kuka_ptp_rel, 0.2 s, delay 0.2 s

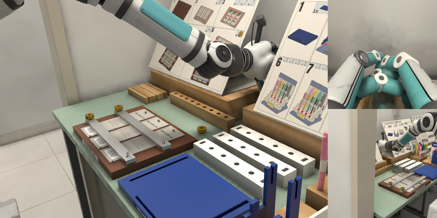R joints 23 55 74 136 35 -1, 905 -256 149, 98 1 -20, -16 -57 -81, 81, tips 0 -7 146, -5 2 134, -12 -18 91, -69 94 130, 14 7 116. Torso joints 571. Base. Camera 205 -822 392, 45 81 -39, 85 -52 -9

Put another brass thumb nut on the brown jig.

PTP_REL {A1 0.05, A2 1.14, A3 -0.55, A4 0.57, A5 0.55, A6 -0.90}
GRIP(77.7)
